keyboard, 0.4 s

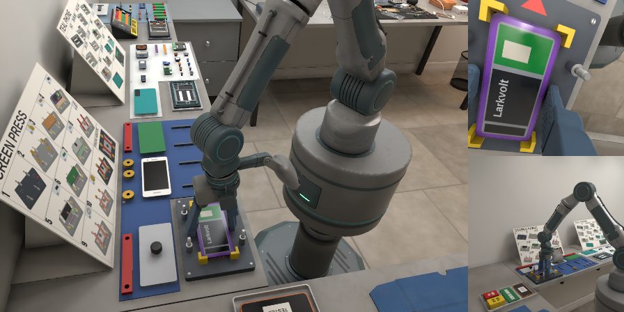R 29 629 514, 14 99 3, 97 -14 22, 76. Base. Camera 657, 4 64 77, 100 -6 0

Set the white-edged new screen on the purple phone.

> a10 r57 w7 e8
